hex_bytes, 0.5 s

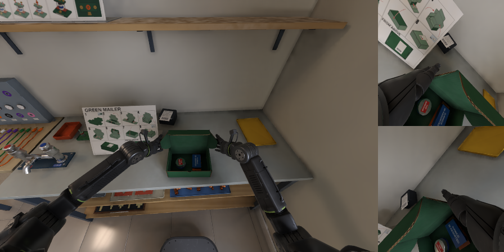R 94 511 392, -91 28 29, 41 63 66, 25, tips 47 87 63, 23 120 83, 4 129 86, -15 123 81, -34 103 72. L -94 510 390, 92 28 28, 40 -63 -66, 25, tips 48 -87 63, 22 -120 82, 4 -129 86, -15 -121 82, -33 -103 72. Base. Head 0 45. Camera 704, 0 71 71, 100 0 0

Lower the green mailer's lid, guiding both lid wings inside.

9C9B3E508C8D77F754AE97FF8017F280180E7F18008008007F37F57FD8008008009D24C84FF3867708A0B267EF7F37F07FF7F97EC800800800800800800800800800800800800800800
